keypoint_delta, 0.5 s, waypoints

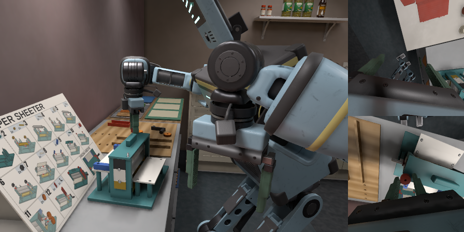R -137 297 859, 0 100 0, 37 0 -93, 33. L 93 232 362, 0 100 0, -85 1 52, 110. Base. Camera 471, 1 27 96, 100 -3 0

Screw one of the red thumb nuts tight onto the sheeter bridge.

R500501500480500486520500514 L500500500 B500500500
